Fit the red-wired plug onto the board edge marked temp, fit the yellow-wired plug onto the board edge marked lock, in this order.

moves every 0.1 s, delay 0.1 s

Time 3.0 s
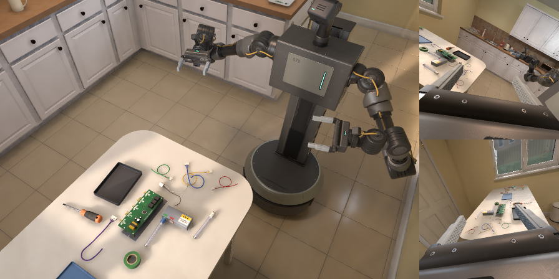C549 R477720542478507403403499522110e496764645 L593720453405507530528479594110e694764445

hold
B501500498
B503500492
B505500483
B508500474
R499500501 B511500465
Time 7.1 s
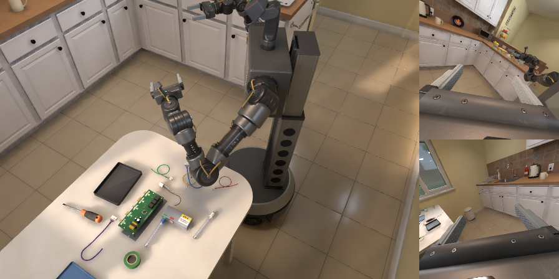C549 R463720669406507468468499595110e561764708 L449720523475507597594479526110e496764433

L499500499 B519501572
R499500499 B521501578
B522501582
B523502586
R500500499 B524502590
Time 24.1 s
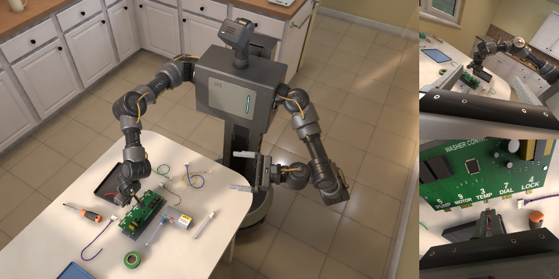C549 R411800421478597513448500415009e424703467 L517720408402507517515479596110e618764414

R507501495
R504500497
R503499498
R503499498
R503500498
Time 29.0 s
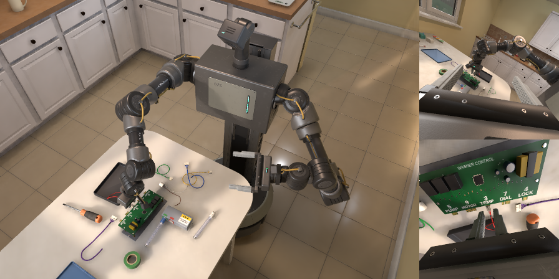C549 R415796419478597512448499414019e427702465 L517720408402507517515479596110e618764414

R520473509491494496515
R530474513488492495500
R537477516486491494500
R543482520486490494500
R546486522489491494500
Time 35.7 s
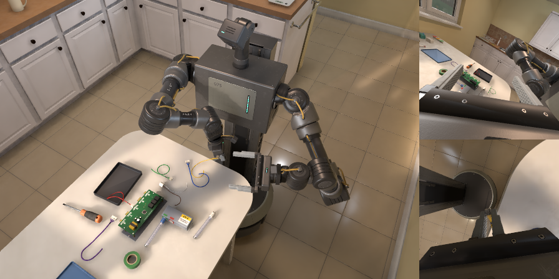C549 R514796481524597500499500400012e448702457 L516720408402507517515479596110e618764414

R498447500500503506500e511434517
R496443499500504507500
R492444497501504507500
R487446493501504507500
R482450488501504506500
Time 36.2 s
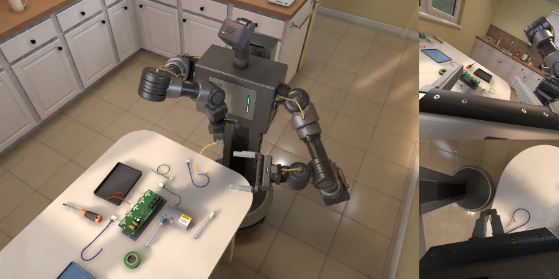C549 R512771480514599499494500400012e450676466 L517720408402507517515479596110e618764414

R476455481501504506500
R470461475501504506500e474474529
R465468470500505505500e474481527
R461475467499505504500e476487523
R458482464497505504500
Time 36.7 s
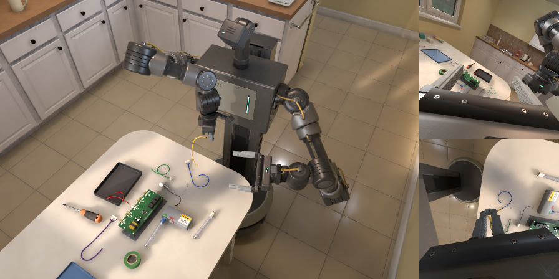C549 R498751469504600499486499401012e438660481 L517720408402507517515479596110e618764414

R457488463495505503500
R455492463493505502500
R454494463490505501500
R452496464489506501500
R451498465488506502500e475506515
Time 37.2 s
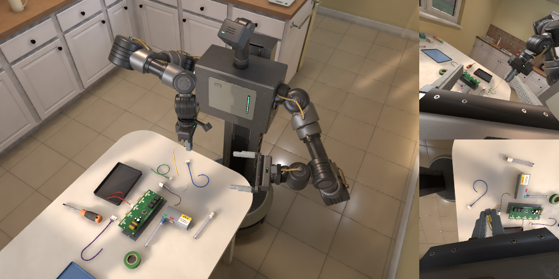C549 R473745448501599486476486404012e422660491 L517720408402507517515479596110e618764414

R450499465487506503500e477506515
R451499465486506503500
R450499465486506503500
R449500466487506504500
R449500467489506504500
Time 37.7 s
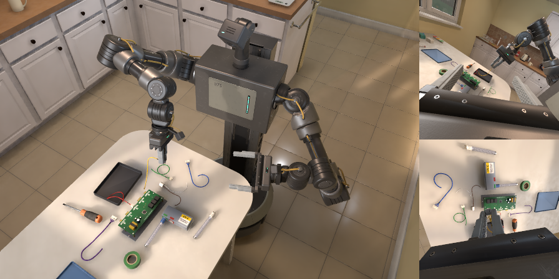C549 R450745433495594467468467411012e412664496 L517720408402507517515479596110e618764414

R450500468492506504500
R450501469495506503500e489511502
R449502471498505502500e492510500
R448504473500504500500e493512498
R448508476502503498500
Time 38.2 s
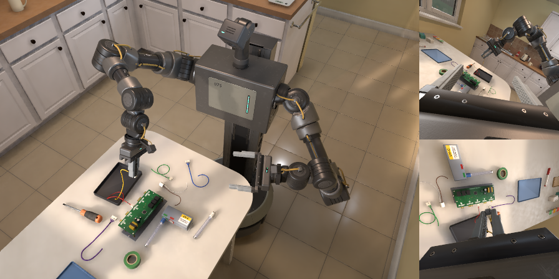C549 R425745418487591460462458417012e405670498 L517720408402507517515479597110e618764414

R451515480504503496500
R454522484505503494500
R459531488505502493500
R466539491506502492500
R475547493507502491500
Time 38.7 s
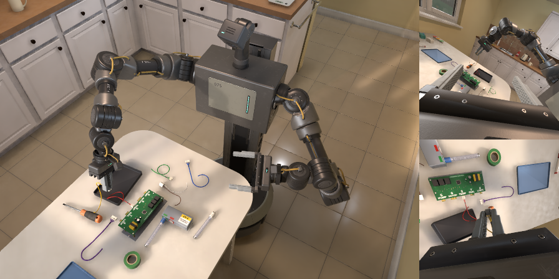C549 R402755409495595468455469416012e403680494 L517720408402507517515479597110e618764414

R485552494507501490500
R494555495507501489500
R500556497507501489500
R504555497506501489500
R507552498506501490500
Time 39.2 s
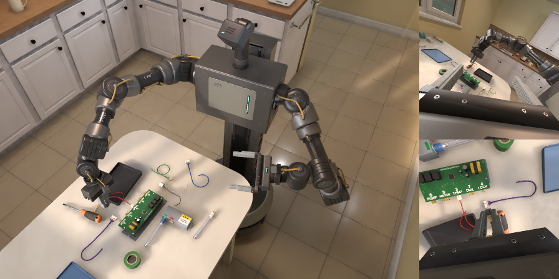C549 R396782407513597481449490415012e405699481 L517720408402507517515479597110e618764414

R508542497505501493500
R510532495503500496500
R510518494501500498500
R509509495
R507503496
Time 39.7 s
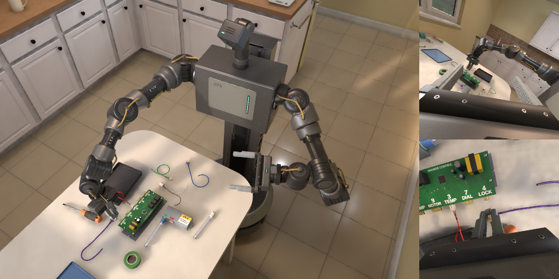C549 R401799404522597487448500415012e414715472 L517720408402507517515479596110e618764414

R504501497
hold
hold
R501500500
hold
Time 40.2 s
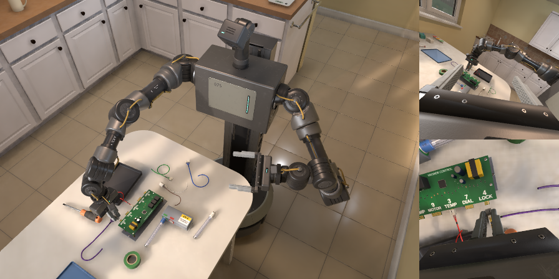C549 R402800403522597487448500415012e415716471 L517720408402507517515479596110e618764414

hold
R501500499
R503500498
R504500497
R504500497
R503500498
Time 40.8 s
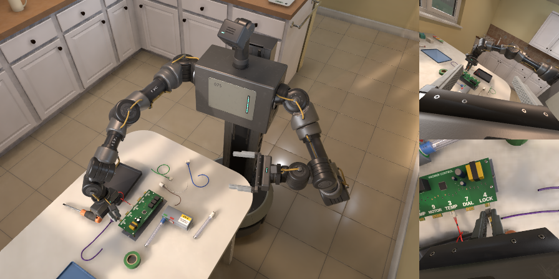C549 R403800403522597487448500415012e416716470 L517720408402507517515479596110e618764414

R502500499
R502500499
R503500499
R503499499
R503499499
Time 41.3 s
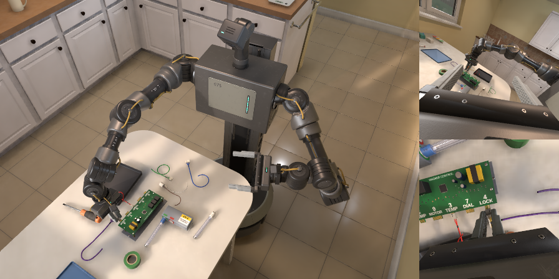C549 R404800402522597486447500415012e417716470 L516720408402507517515479596110e618764414

hold
R503498499
R503499499
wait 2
R505499498
R506500497499499499500
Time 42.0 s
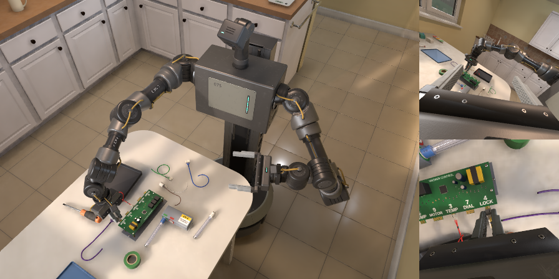C549 R405800402521597487447500415012e417716469 L516720408402507517515479596110e618764414

R507500496
R508500496499499498500
R509500495
R509500495
R507499496500500500500
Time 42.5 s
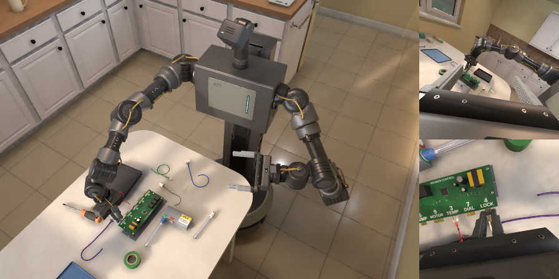C549 R406800401522597487447500415012e418716469 L516720408402507517515479596110e618764414

R507499496500499501500
R504499498500499500500
R502500500499499498500
R501500500
hold
